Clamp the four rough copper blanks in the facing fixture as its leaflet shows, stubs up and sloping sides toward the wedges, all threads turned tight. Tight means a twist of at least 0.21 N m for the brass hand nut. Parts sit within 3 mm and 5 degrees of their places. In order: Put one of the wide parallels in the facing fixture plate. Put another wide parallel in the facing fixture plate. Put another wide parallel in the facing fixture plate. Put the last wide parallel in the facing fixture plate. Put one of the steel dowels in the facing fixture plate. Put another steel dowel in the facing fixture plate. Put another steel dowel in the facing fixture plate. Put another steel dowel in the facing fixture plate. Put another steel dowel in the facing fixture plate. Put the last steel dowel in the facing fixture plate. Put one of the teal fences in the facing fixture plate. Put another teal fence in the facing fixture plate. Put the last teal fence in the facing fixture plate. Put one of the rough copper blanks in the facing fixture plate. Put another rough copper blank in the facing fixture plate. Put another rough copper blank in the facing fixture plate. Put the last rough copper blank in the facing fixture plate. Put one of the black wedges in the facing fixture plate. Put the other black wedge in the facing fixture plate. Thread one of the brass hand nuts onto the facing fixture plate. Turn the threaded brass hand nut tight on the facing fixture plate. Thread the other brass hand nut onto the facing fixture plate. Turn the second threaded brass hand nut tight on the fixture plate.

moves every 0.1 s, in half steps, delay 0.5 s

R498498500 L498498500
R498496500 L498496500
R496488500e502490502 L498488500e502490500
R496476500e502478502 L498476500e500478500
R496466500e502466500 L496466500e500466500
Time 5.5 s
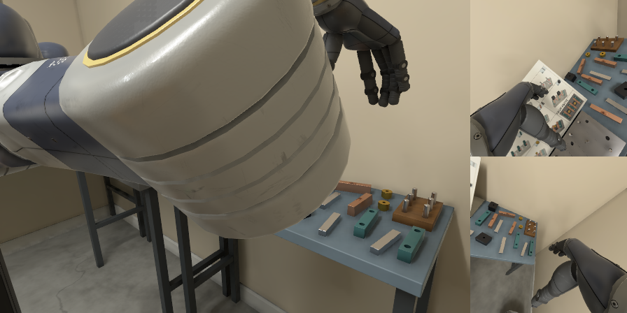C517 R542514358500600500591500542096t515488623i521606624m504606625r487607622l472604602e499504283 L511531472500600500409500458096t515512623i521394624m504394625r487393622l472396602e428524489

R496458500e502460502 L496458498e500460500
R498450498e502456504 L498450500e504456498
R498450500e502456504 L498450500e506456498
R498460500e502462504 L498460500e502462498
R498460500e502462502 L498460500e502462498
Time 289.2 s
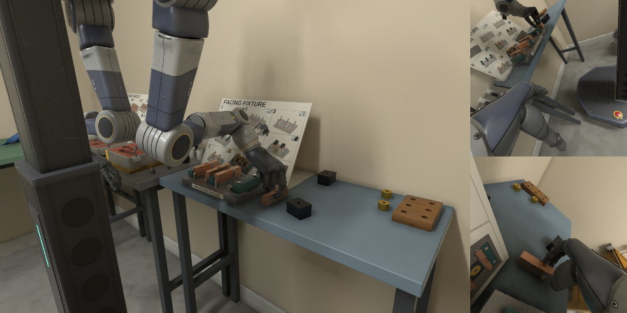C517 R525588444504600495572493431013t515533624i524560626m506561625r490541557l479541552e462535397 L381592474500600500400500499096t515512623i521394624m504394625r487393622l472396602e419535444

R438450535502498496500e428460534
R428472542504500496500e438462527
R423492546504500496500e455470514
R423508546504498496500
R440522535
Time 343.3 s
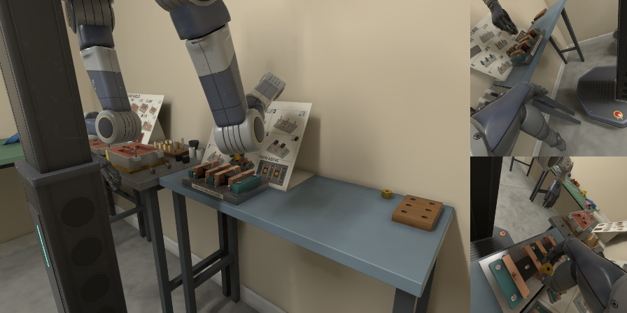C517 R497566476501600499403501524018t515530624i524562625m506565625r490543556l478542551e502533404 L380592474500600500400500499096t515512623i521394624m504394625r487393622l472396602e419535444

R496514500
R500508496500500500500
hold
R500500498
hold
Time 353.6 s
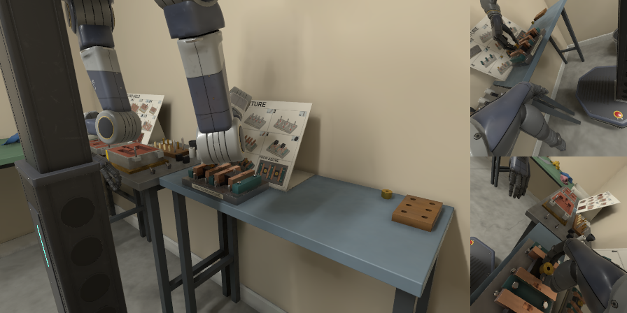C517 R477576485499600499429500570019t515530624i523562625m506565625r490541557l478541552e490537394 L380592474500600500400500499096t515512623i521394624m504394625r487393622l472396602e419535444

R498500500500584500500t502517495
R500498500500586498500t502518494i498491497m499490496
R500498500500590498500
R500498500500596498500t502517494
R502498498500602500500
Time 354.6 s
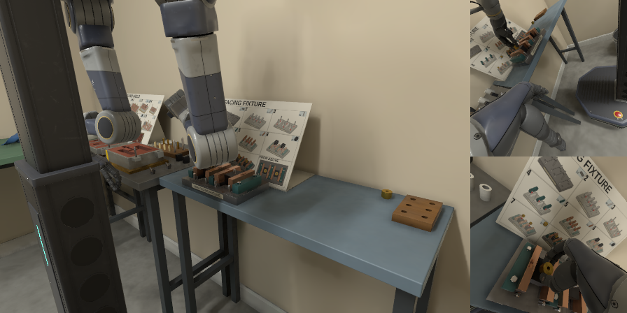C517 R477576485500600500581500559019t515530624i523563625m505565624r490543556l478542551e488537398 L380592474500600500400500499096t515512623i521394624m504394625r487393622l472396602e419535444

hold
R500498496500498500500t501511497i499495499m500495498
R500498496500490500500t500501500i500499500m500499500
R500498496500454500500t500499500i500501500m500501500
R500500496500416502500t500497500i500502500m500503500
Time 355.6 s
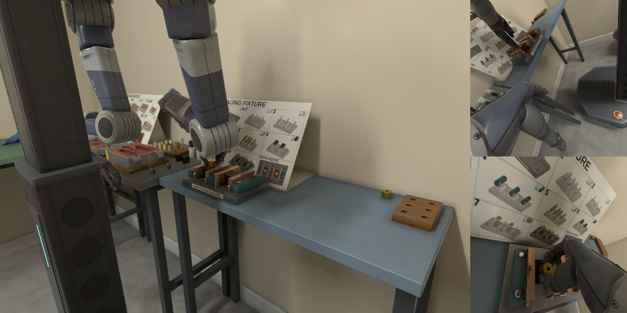C517 R477576486500600500592500539021t517528625i524564625m505565625r490543556l478542551e488535406 L380592474500600500400500499096t515512623i521394624m504394625r487393622l472396602e419535444

R500498500504418500500t499499500m501501500r500497505l501497504
R502498498502416500500t499499500i500502500r500498506l500499504
R502500498500408500500r500500504
R500500498500400502500r500500502l500500502
R500498498500396502500r500500502
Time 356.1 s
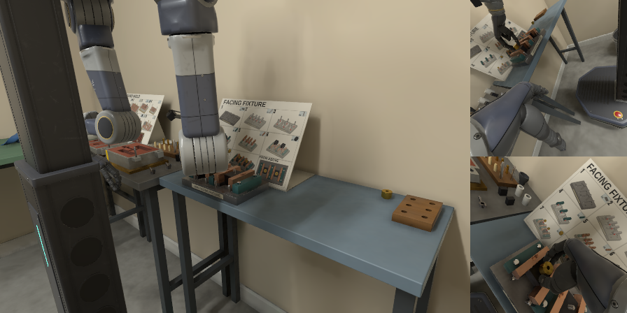C517 R477576485500600498527502596028t516525624i524568625m505569625r490543556l478542551e483538384 L380592474500600500400500499096t515512623i521394624m504394625r487393622l472396602e419535444

R502498498500396502500r500500502l501500502e572482578
R500500498500396500500r500500502
R502500496500394500500r500500502l500500502
R500498496498394500500
R500498498498396500500
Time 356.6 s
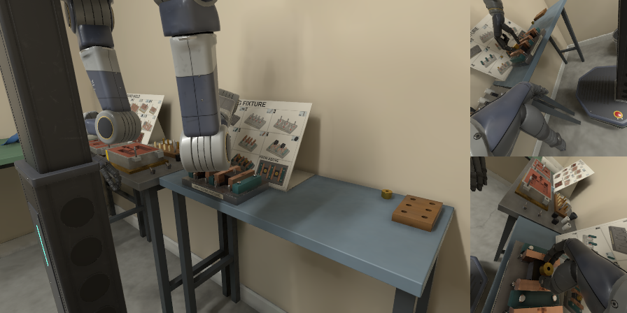C517 R477576485501600500445501584030t515524624i524570625m506570625r490541563l478540556e486538390 L380592474500600500400500499096t515512623i521394624m504394625r487393622l472396602e419535444

R500498498498396500500
R500498498500396500500l501500501
R500498498500396500500
R500498498500398500500
R500498500500432500500
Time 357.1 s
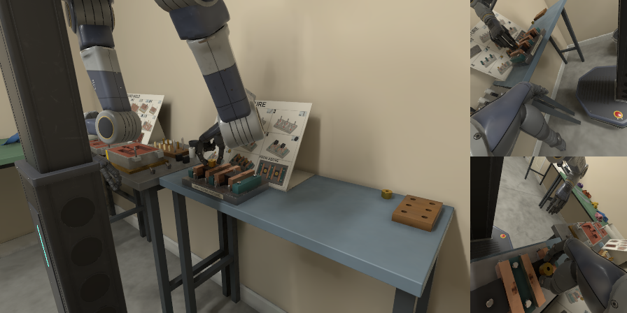C517 R477576485501600501400501499030t515524624i524570625m506570625r490540566l478540559e504530413 L381592474500600500400500499096t515512623i521394624m504394625r487393622l472396602e419535444

R500498498500474500500
R502500496500496500500
hold
R500498498t500503500i500499500m500499500
Rt500505500i500496500m500496500
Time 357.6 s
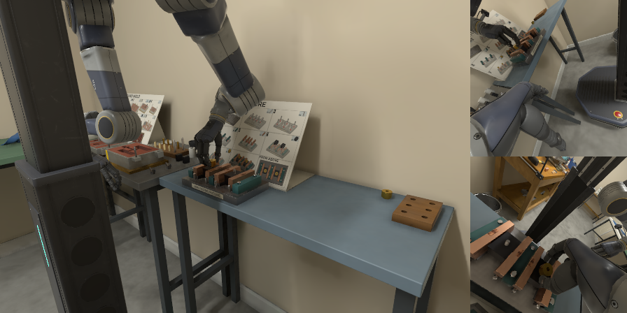C517 R477576485500600500446500416030t515524624i524570625m506570625r490540566l479539560e503514437 L380592474500600500400500499096t515512623i521394624m504394625r487393622l472396602e419535444

R498500498500502500500t500505500
Rt500501500i500496501m500496501
R500500496500504500500t500501499i500501500m500501500
R500500496t500508498i500498499m500498499r500500499l500500499
R500500498500506500500t501514496i499496498m500496498r500500497l500500497
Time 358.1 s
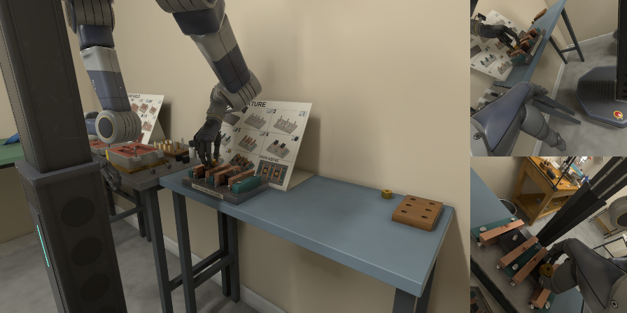C517 R477575485500600500456500410030t515525624i524570625m506569625r490540566l479539560e502513439 L380592474500600500400500499096t515512623i521394624m504394625r487393622l472396602e419535444

R498500496500538500500t501513497
R498500494500578500500r500500497l501500497
R498498494502598500500t501513496i500496499m500495498r500500497l501501498
R498498494502604500500t501516496i500495499m499494498l501501498e515554415
R496498496500606502500t502518494i499494498m499493497r500500497l500500498
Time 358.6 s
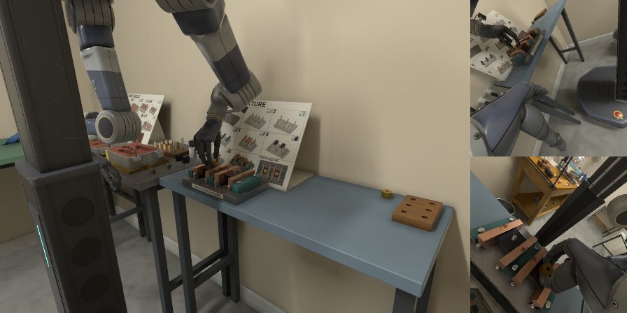C517 R477576485500600500454500411023t515528624i524566625m506566625r490540566l479539560e502513439 L380592474500600500400500499096t515512623i521394624m504394625r487393622l472396602e419535444

R496498498500604502500t503520494m499491497l500500498
R496500498500604500500t503521493i499493498r500501497l500500498
R496498498500606500500l500501498
R496498500502606500500r500501498l500501498
R496498500502604498500m500491496
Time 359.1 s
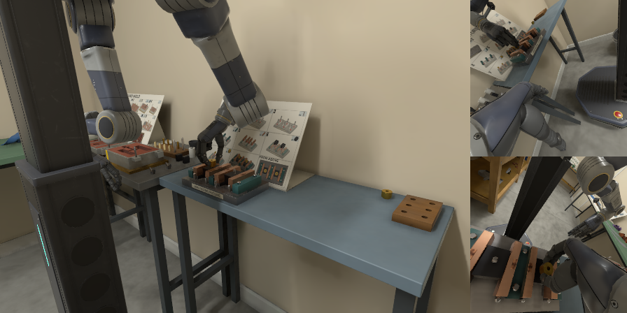C517 R477576485501600500408501461020t514530624i524564624m506565625r490540561l479540555e506523424 L381592474500600500400500499096t515512623i521394624m504394625r487393622l472396602e419535444

R496498500500602498500r499501499l500501499
R498498500500602500500
R498498500502596500500
R498498500502588498500t503520493r500501499
R500498500500584498500
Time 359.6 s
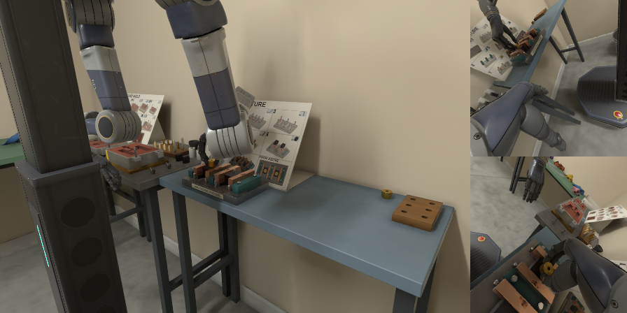C517 R477576485500600500417500556019t515530624i524563624m506565625r490541558l479541552e494536398 L380592474500600500400500499096t515512623i521394624m504394625r487393622l472396602e419535444

R500498500500584498500
R500498500500584498500
R500498500502588500500
R502498500502592500500
R502498500500596500500
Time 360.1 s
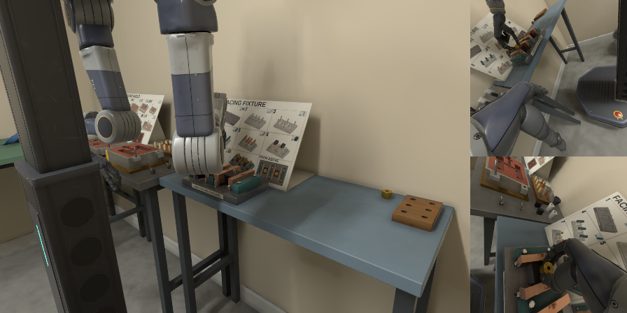C517 R477576485500600499494501600019t515531624i524563624m506565624r490542557l478542551e482538383 L380592474500600500400500499096t515512623i521394624m504394625r487393622l472396602e419535444

R502498500500602500500
R502498500500580500500
R502496498498538500500
hold
hold
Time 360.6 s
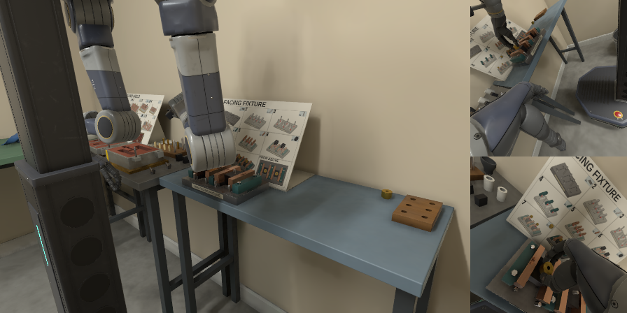C517 R477576485500600500570500572019t515531624i524564624m506565624r490542556l478542551e487537393 L380592474500600500400500499096t515512623i521394624m504394625r487393622l472396602e419535444

Rt501515495i499494498m500493497
R502498498500492502500t500505498i500498499m500498499
R502498498500454502500t500499500i500501500m500501500
R502498496500416502500t500498500i500502500m500503500
R500500494500402500500t499498500i500504500m500504500
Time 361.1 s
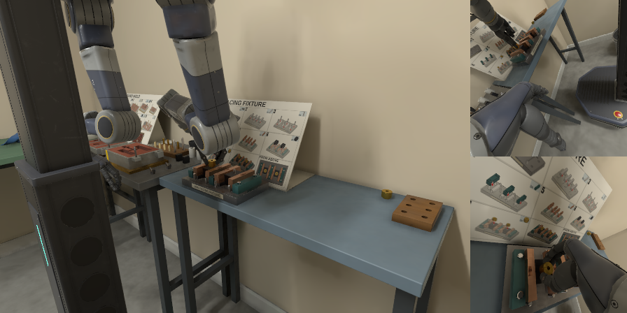C517 R477576485501600500597499525019t515531624i524564624m506565624r490542556l478542551e488534410 L380592474500600500400500499096t515512623i521394624m504394625r487393622l472396602e419535444

R498500494500402500500i500503500m500502500
R496500498502406502500
R498498498502410502500m500499500
R500498500504414500500t500498500m500500501r500499502l500499502
R500498500504416500500i500501501m500501501r500499504
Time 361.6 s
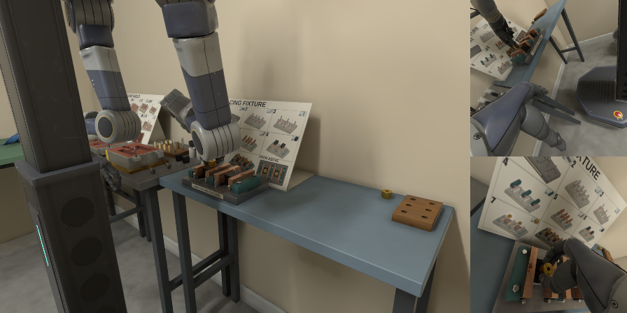C517 R477576486500600499584501555023t517528624i524565624m506566624r490542556l478542551e489536400 L380592474500600500400500499096t515512623i521394624m504394625r487393622l472396602e419535444

R500498498502416502500t500497501i500502501r500497505l501498505
R502498498502410502500r500499506l500499504
R502498500502402502500t500499500l500500503
R500496500502396502500r500501503l500500502
R500498498500394502500r500500502
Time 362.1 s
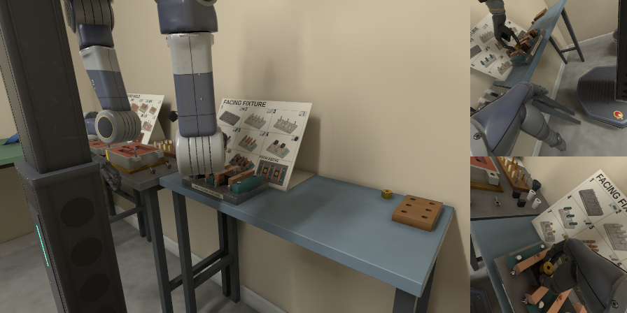C517 R477576485500600499512501599026t515527624i524568624m506568624r490542556l478542551e482538383 L380592474500600500400500499096t515512623i521394624m504394625r487393622l472396602e419535444

R500498498500394502500r500500502l500500501
R500498498500396502500l500500501
R500498498500396500500e561452597
R500498498498396500500
R502498498498396500500l501499501
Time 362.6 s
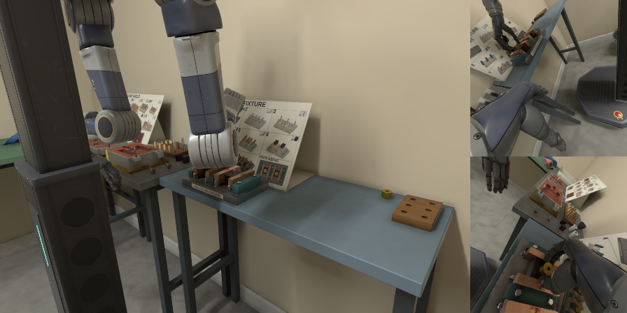C517 R477576485501600500430501571030t515524624i524569625m506569625r490540564l478540557e490537394 L380592474500600500400500499096t515512623i521394624m504394625r487393622l472396602e419535444

R500498498500396502500
R500498500500396502500
R498498500500400500500
R500496498500432500500
R500498498500474500500
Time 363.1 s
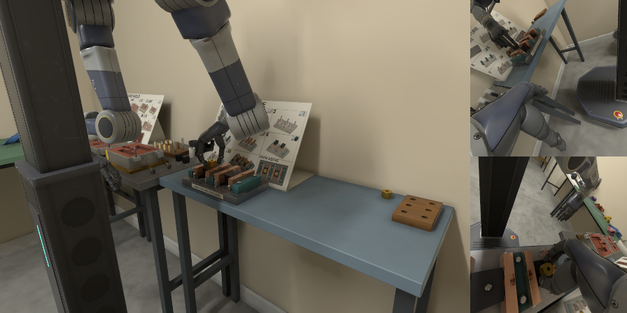C517 R477576485501600500402501479030t515524624i524569625m506569625r490540566l478540558e507526419 L381592474500600500400500499096t515512623i521394624m504394625r487393622l472396602e419535444

hold
hold
Rt500502500i500498500m501498500
R500500498500502500500t500504500i500495500m501495500
R500500498500504500500m500495500
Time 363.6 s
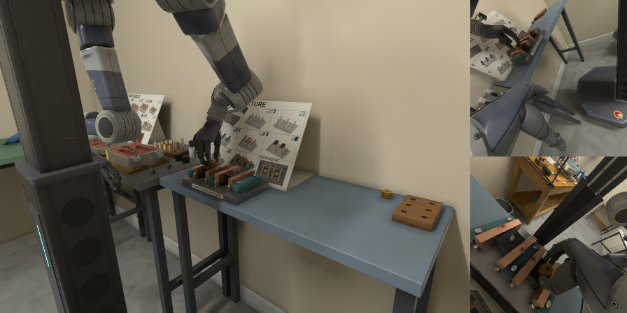C517 R477576485500600500455500411030t515524624i524569625m506569625r490540566l479539559e503512439 L380592474500600500400500499096t515512623i521394624m504394625r487393622l472396602e419535444

Rt500504500i500496500m500496500
R498498496502502500500t500501500m499500500
R498498496502510500500t500507498i499497499m500496498r500500499
R500500496500546500500t501515496i499493498m500492497r500500497l500500498
R500500496500584500500l501500497
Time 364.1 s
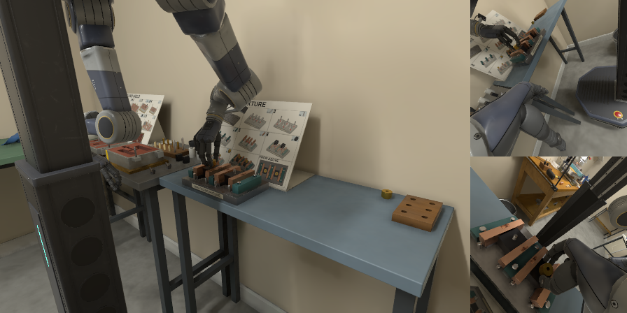C517 R477576485500600500456500410027t515526624i524567625m507567625r490540566l479539559e503512440 L380592474500600500400500499096t515512623i521394624m504394625r487393622l472396602e419535444

R498500496500600500500t502515496i499493498r500500497
R498500496500604500500t502516495m499491497r500500497l501501497
R498500496500604500500t502518495i499493498e497556406
R498500496500604500500t503520493i499492497m499490496r500500497l500500498
R498500498500604500500t503521493i499491497r500500497l500500498
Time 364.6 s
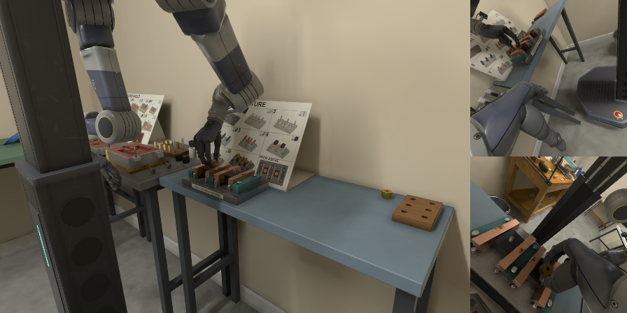C517 R477576485500600500441500419020t515528624i524563625m506564625r490540565l479539559e504515436 L380592474500600500400500499096t515512623i521394624m504394625r487393622l472396602e419535444

R498500498500604500500t503519494i498492498l500500498
R498498498502602498500r500501497l500501498
R498498498500602498500t503518495i498493498
R498500498500602500500t502516496m500491497l500501499
R498500498500600498500t502514496i499494498m500492497r499501499l500501499
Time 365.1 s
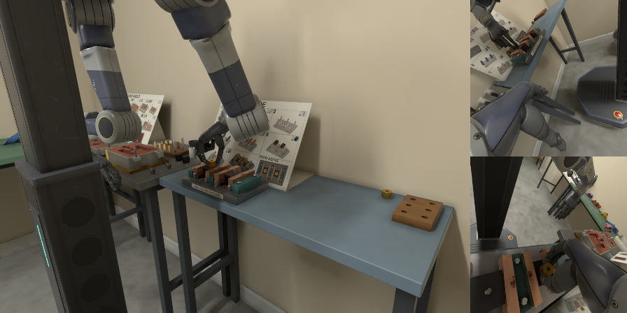C517 R477576485500600500400500504019t514529624i524562625m506564625r490540560l479540555e505530412 L380592474500600500400500499096t515512623i521394624m504394625r487393622l472396602e419535444

R498500498500592498500t502512496m500493497
R498500498500584498500t501511497i499495498m500493498r500502499
R498500498500582498500t501510497
R498500498500582498500t501512497i499493498m500492497
R498500498498584498500t501514496
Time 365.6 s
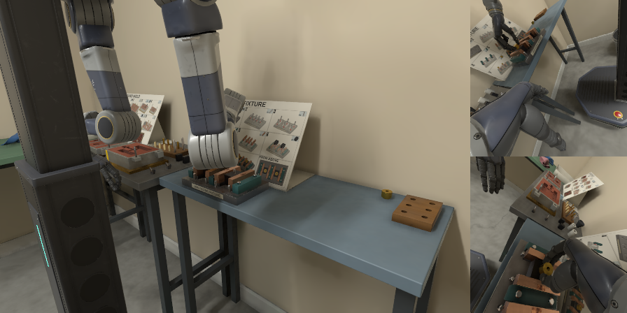C517 R477576485499600499449500586019t515529624i523562625m506564625r490541557l479541552e487538389 L380592474500600500400500499096t515512623i521394624m504394625r487393622l472396602e419535444

R498500498498588498500m500491496
R500500498500592498500
R500500498500596500500
R500498498500600500500
R500498498500574500500
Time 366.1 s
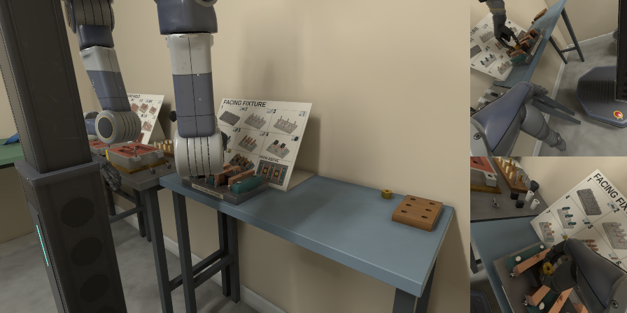C517 R477576485499600500529500596020t515529624i523563625m506565626r490543556l478542551e483538383 L380592474500600500400500499096t515512623i521394624m504394625r487393622l472396602e419535444

hold
R500496498498506500500t501513496i499494498m499492497
Rt501509498i499496499m499494498
hold
Rt501509498
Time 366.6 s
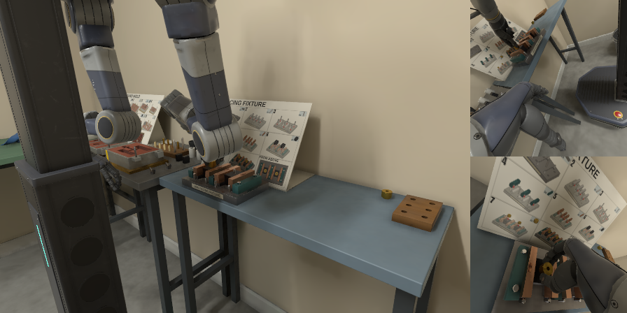C517 R477576485500600500593500537019t515529624i524563625m507564625r490543556l478542551e489535406 L380592474500600500400500499096t515512623i521394624m504394625r487393622l472396602e419535444

R500498496t501504499i500498499m500497499
R500498496502496500500t500500499i501500500m501500500
R500500496502466500500t500499500i500502500m500502500
R498500496500426500500t500498500i500503500m500503500
R498500496500404500500t500497500i500504500m500504500
R498498496500402500500i500503500
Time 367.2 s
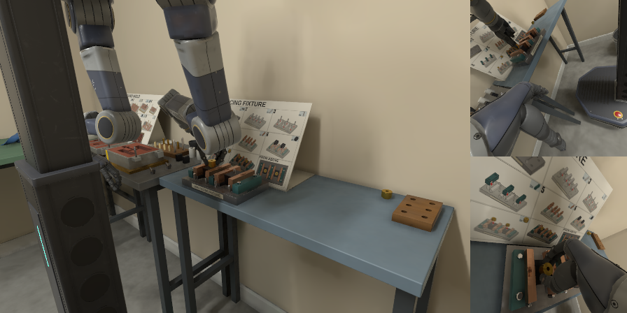C517 R477576486500600499597500524020t515529624i523563625m506564625r490543556l478542551e488534411 L380592474500600500400500499096t515512623i521394624m504394625r487393622l472396602e419535444

R498498496500406500500i500503500m500502500r500500501l500500501
R498498498502412500500r500497503l501498503
R500498498502414500500i500502500r500498506l501498505
R500498498502416500500r500499504l500499503
R502498498502418502500r500500503l500499502
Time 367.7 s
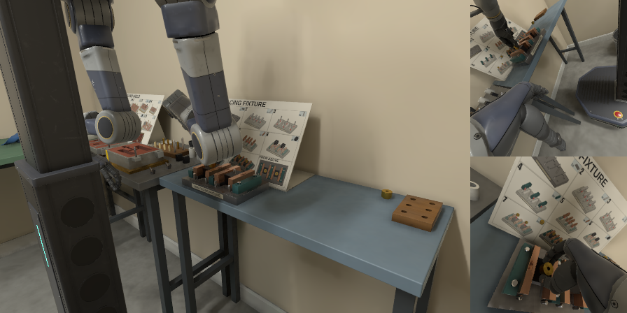C517 R477576485500600499575501566026t515526624i524566625m506567625r490543556l478542551e489537396 L380592474500600500400500499096t515512623i521394624m504394625r487393622l472396602e419535444

R502500498502412502500r500500502l500500502
R500500498500402500500
R500500498500396500500r500500502l500500502
R502500498500394502500r500500502l500500502
R500500498500394502500e581472585
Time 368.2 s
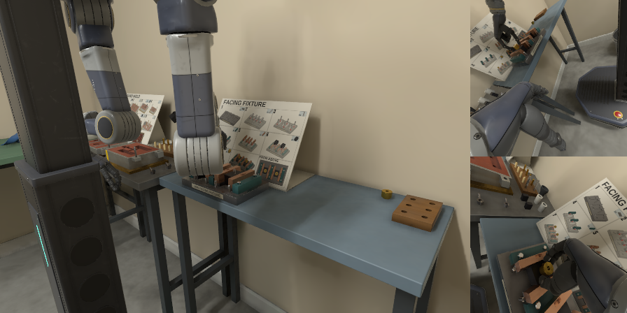C517 R476576485501600499501501600030t515524624i524569625m506569625r490541561l479540555e482538383 L380592474500600500400500499096t515512623i521394624m504394625r487393622l472396602e419535444

R500498498498394500500r500500502
R502498496498396500500l501500501
R500498496498396502500
R500498498500396500500
R500498498500396500500
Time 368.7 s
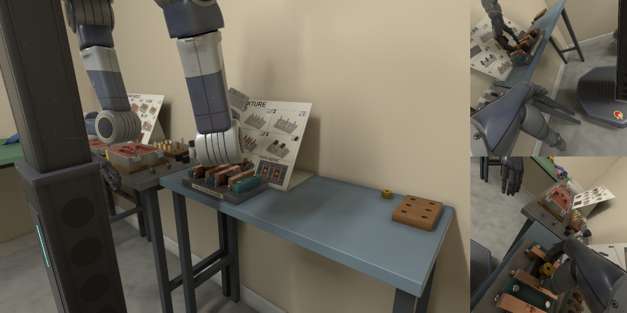C517 R477576485501600500421500561030t515524624i524570625m506569625r490541564l478539558e494536396 L380592474500600500400500499096t515512623i521394624m504394625r487393622l472396602e419535444

R500498498500396500500
R500498500500396500500
R500498500500420500500
R500498498500462500500
hold
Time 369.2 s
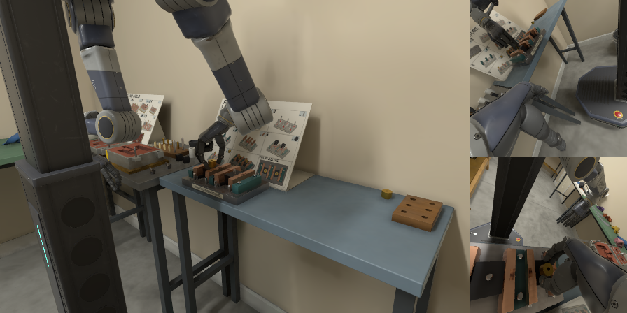C517 R477576485500600500406500466030t515524624i524570625m506569625r490541566l479539559e508523423 L381592474500600500400500499096t515512623i521394624m504394625r487393622l472396602e419535444

hold
hold
hold
Rt500503500i500496500m500496500
R500500498500502500500t500504500m500495500
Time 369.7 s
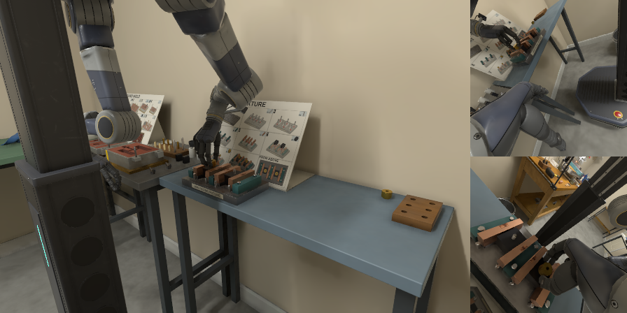C517 R477576485500600500456500410030t515524624i524570625m506569625r490541566l479539559e503512439 L380592474500600500400500499096t515512623i521394624m504394625r487393622l472396602e419535444

Ri500496500m500495500
R500500496500502500500t500503500i500496500m500497500
R500498496500504500500i499499500m500498499
R500498498500510500500t501512497i499496498m500494497r500500498l500500498
R498500498500546500500t502520494i499492497m500491496r500500497
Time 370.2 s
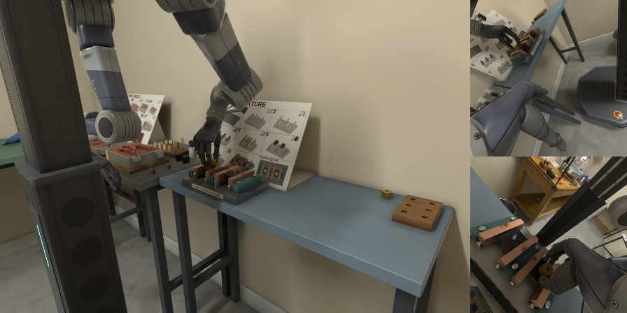C517 R477576485500600500456500410027t515525624i524568625m506567625r490541566l479539559e503512439 L380592474500600500400500499096t515512623i521394624m504394625r487393622l472396602e419535444

R498500496500584500500t502521493m499490496l500500497
R498498496502600500500t502521493i499491498m499489496r499500497
R498498496502604500500r499500497l501500498e515556411
R498498496500604500500l501501498
R498500496500604500500r500500497l501501498
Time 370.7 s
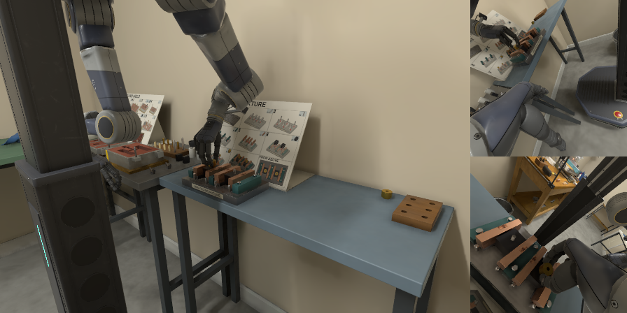C517 R477576485500600500448500415020t515528624i523563624m506564625r491541565l479539558e503512439 L380592474500600500400500499096t515512623i521394624m504394625r487393622l472396602e419535444

R498500498500604500500t502520494i498493498l500500498
R498500498500604500500t502518494m500490496r500501497l500500498
R498500498500604500500t502517495i499494498l500500498
R498500498500604498500t502516495i499494498m500491496r500501498l500501498
R498500498500602498500t502515496i499495498m500491497r500501498
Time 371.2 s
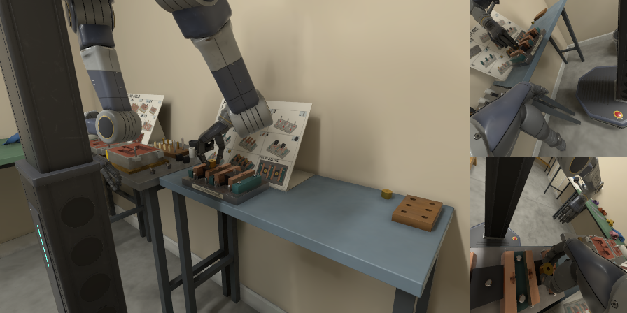C517 R477576485500600500400500494019t515529624i524562625m506564625r490541561l479540555e507526418 L380592474500600500400500499096t515512623i521394624m504394625r487393622l472396602e419535444

R498500498500600498500t502514496l500501499
R498498498500594498500r500501499
R498500498500588498500
R498500498500584498500t502515495i499493498m499490496
R498500498498582498500
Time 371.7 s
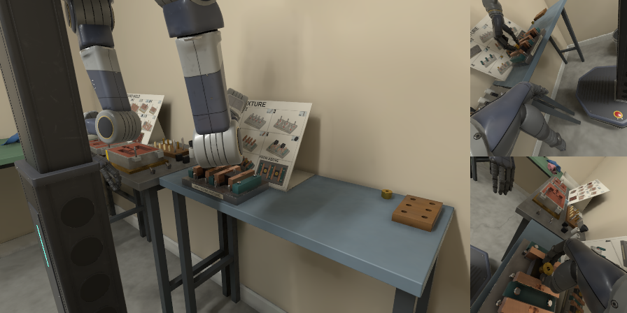C517 R477576485499600500441500581019t515529624i523562625m506564625r490542557l478541552e491537393 L380592474500600500400500499096t515512623i521394624m504394625r487393622l472396602e419535444

R498500498498582498500t502516495
R498500498500588498500t502517495i499492498m500489496
R500498498500594498500t502518494m500489495
R500498498500598500500
R500498500500598500500t501517494
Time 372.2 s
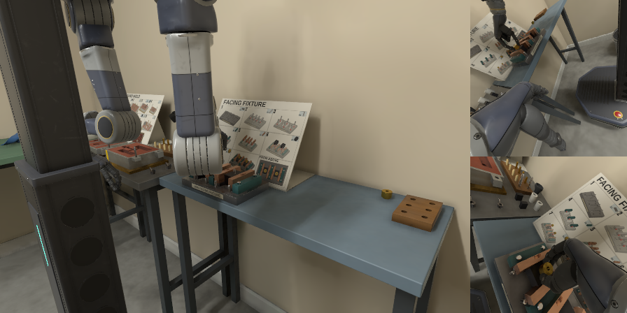C517 R477576485499600500523500597019t515530624i523563625m506564625r490542556l478541551e482538382 L380592474500600500400500499096t515512623i521394624m504394625r487393622l472396602e419535444

R500498498498568500500
R500496498498528500500
hold
hold
hold
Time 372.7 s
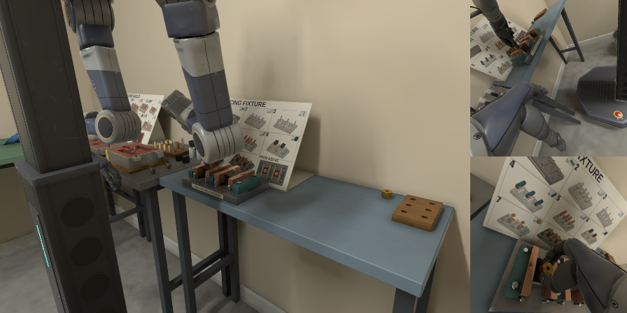C517 R477576485500600501590500544019t516530624i524563625m506564625r490542556l478541551e490536401 L380592474500600500400500499096t515512623i521394624m504394625r487393622l472396602e419535444

R500498498500498500500t501515496i499494498m499492497
R500498498500490500500t500506499i499497500m500496499
R500498496500454500500t500499500i500501500m500501500
R500500496500416502500t500498500i500502500m501502500
R498500494500402502500t500498500i500503500m500504500
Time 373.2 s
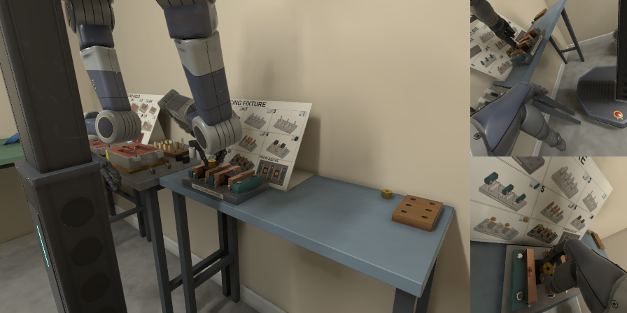C517 R477576485500600500597500524019t516529624i524563625m506564625r490542556l478541551e489534411 L380592474500600500400500499096t515512623i521394624m504394625r487393622l472396602e419535444

R498500494502404500500t499498500i500503500m500504500
R498498496502408500500i500502500
R498498498502412500500
R498500500502416500500
R500500500502418500500i500502500r500500503l500500503
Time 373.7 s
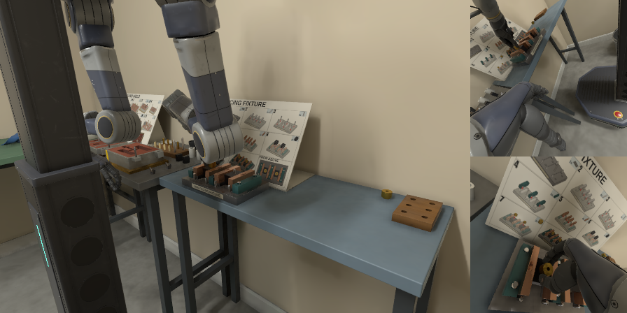C517 R477576485499600499578501563024t516527624i524565625m507566625r490542556l478541551e490536401 L380592474500600500400500499096t515512623i521394624m504394625r487393622l472396602e419535444

R502498498502416500500t499499500m500501500r500499504l500499503
R502498498502408502500r500498507l501498506
R500500498500400502500r500499504
R500500498500396500500r500500504l500500503
R500500496500396502500r500500502l500500502e582480577
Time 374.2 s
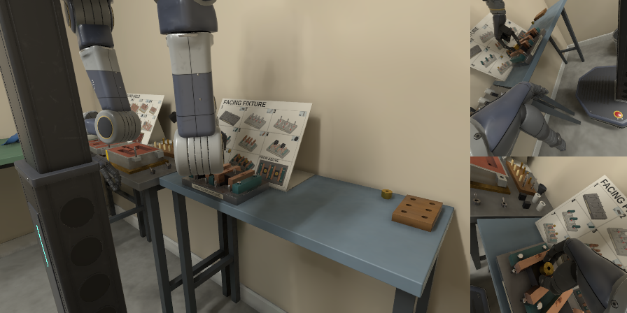C517 R476576485500600499504501600028t516525624i524568625m506569625r490542556l478541551e482538383 L380592474500600500400500499096t515512623i521394624m504394625r487393622l472396602e419535444

R500500496498394502500r500500502
R502500496498394500500r500500502
R500498498498394500500r500500502l500500501
R500498498498396502500r500499501
R500498498500396502500
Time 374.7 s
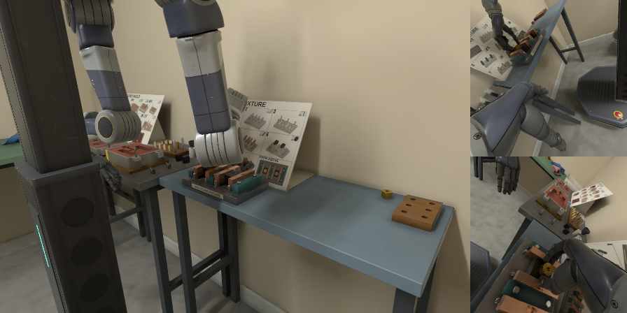C517 R477576485501600500423500564030t515524624i524569625m506570625r490541563l478540558e491537393 L380592474500600500400500499096t515512623i521394624m504394625r487393622l472396602e419535444

R500498498500396500500
R500498498500396500500
R500498498500398500500
R500496498500432500500
R500496498500474500500
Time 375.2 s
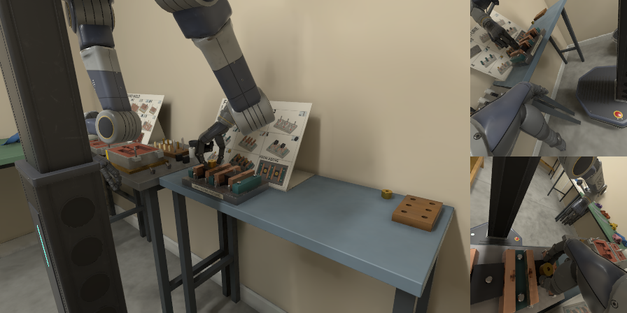C517 R477576485500600500405500470030t515524624i524569625m506570625r490540566l478539559e509525419 L381592474500600500400500499096t515512623i521394624m504394625r487393622l472396602e419535444

R502500498
hold
Rt500502500i500498500m500498500
R498498498500502500500t500504500i500495500m500495500
R498500498
